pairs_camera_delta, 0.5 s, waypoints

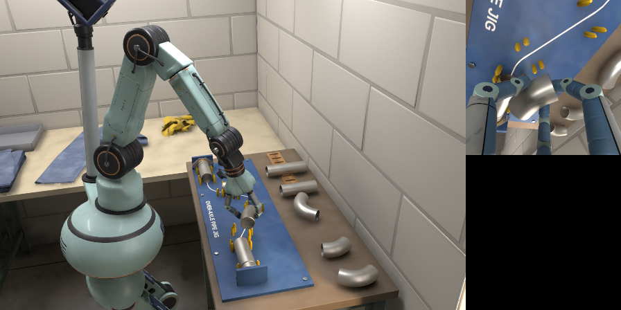R 50 176 1310, 27 84 47, 94 -33 4, 38, tips 0 -31 146, 16 9 143, -27 18 146. Base. Camera 861, -4 -89 -46

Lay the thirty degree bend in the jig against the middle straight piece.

position x=-31 y=+17 z=+6 rotation rx=+1.6 ry=-10.3 rz=-3.5 grip=-15 thumb thumb_x=+0 thumb_y=+9 thumb_z=-3 index index_x=+0 index_y=+0 index_z=+0 middle middle_x=+8 middle_y=-12 middle_z=-4
